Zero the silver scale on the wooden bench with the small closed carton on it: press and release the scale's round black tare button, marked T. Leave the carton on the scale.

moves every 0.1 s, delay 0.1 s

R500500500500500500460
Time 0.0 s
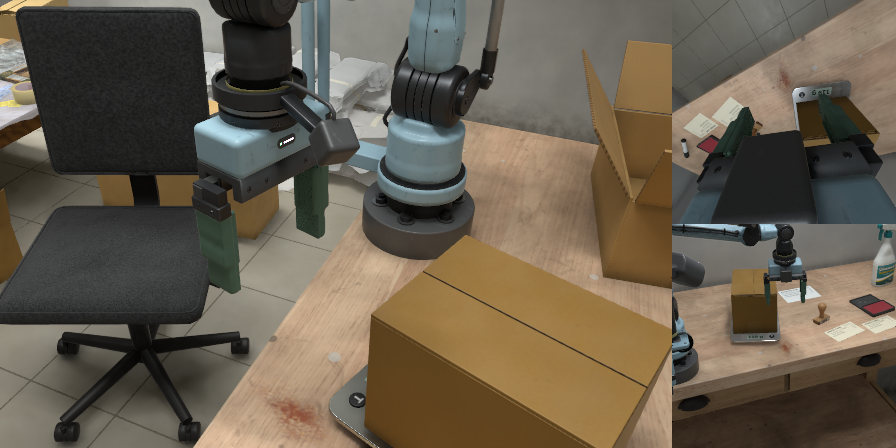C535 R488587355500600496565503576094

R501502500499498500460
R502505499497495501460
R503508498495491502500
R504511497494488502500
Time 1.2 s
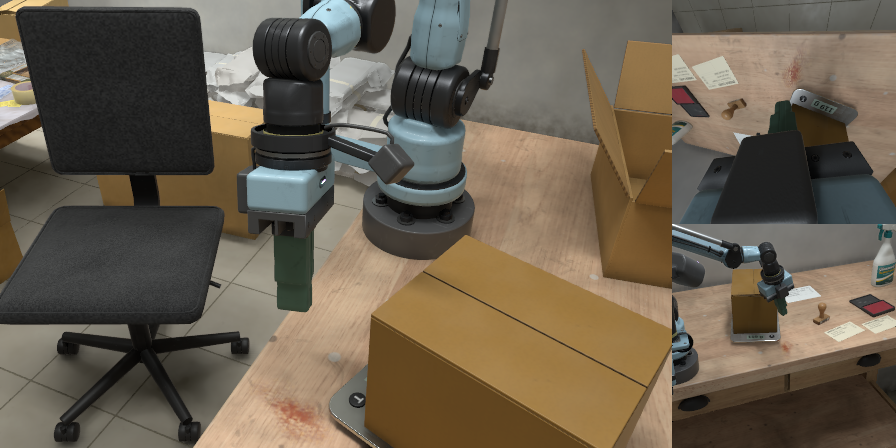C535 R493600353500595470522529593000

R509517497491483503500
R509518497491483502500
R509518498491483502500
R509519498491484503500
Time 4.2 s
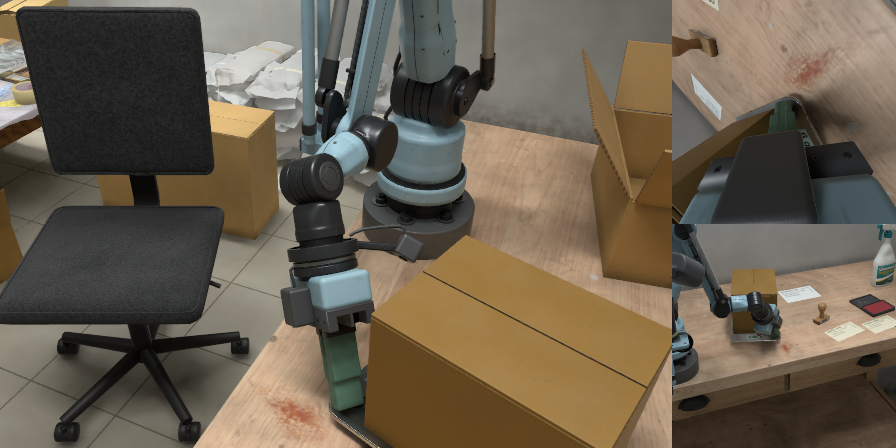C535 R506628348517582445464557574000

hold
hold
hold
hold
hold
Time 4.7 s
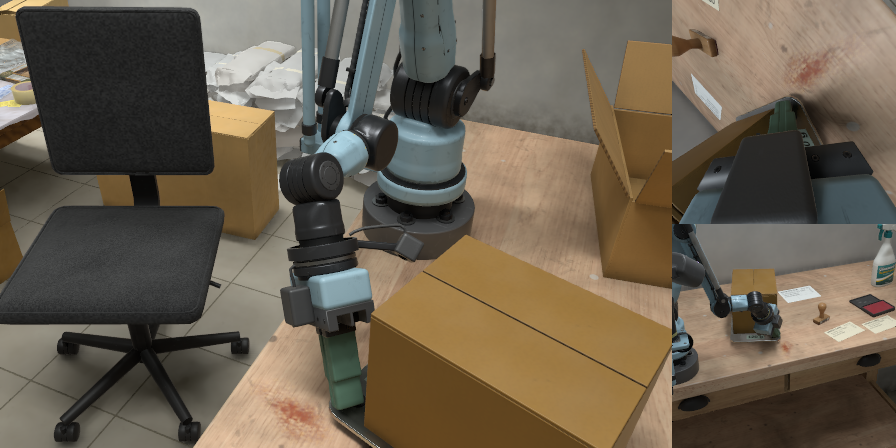C535 R506628348516582446464556574000

R499494502
R498487504500500500540
R495479509500500500540
R491474513500500500540
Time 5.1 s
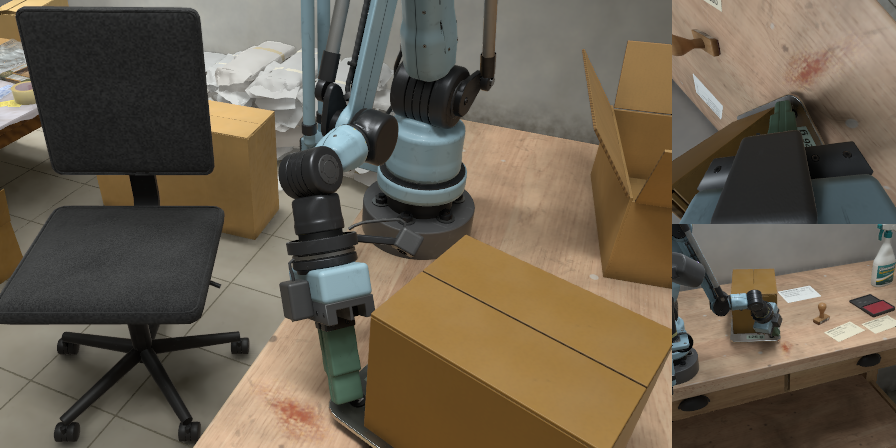C535 R505625349516582446464556574000

R488469519500500500540
R486467522500500500540
R485467524500500500540
R485470522500500500540
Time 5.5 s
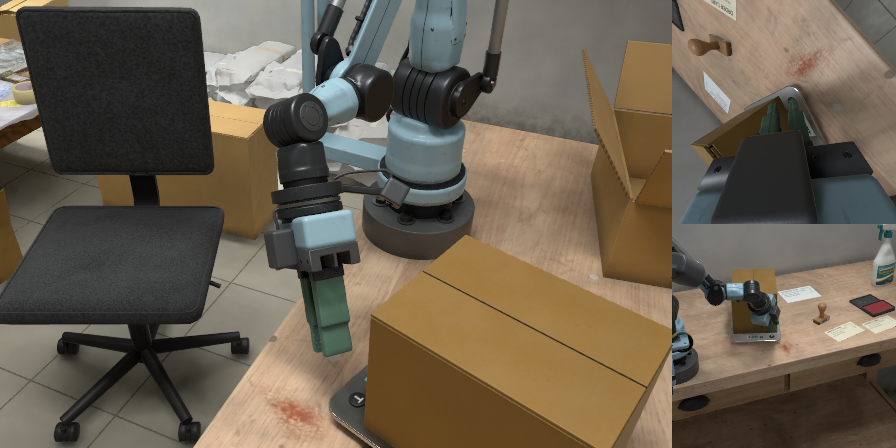C535 R501614356517582446464556575023

R488476518500500500540
R491483514500500500540
R495491507500500500528
R498497503
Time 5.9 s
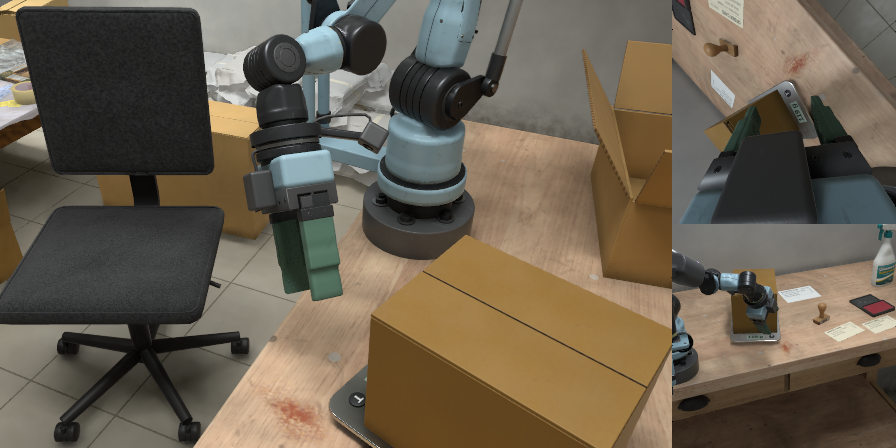C535 R496604363517582446464556575081

R500500500
hold
hold
hold
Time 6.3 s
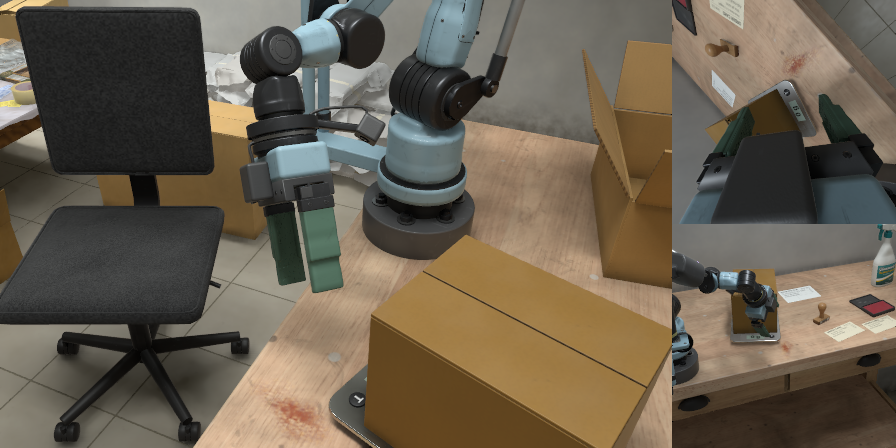C535 R496603364517582446464556575094

hold
hold
hold
hold
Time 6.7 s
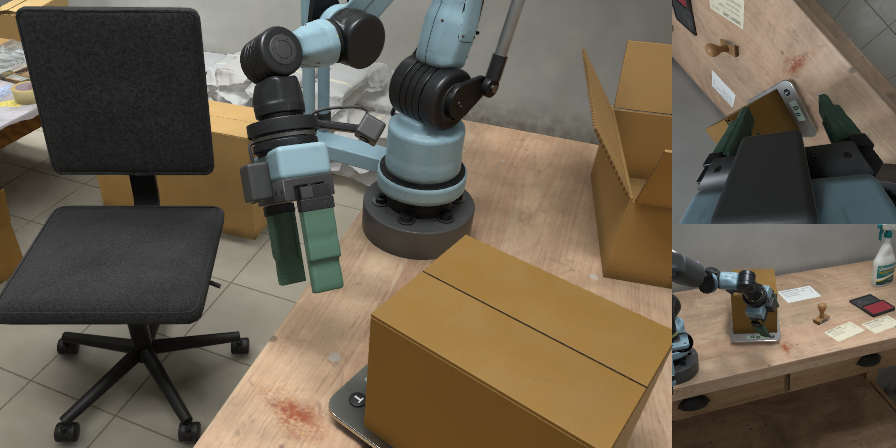C535 R496603364517582446464556575094

done
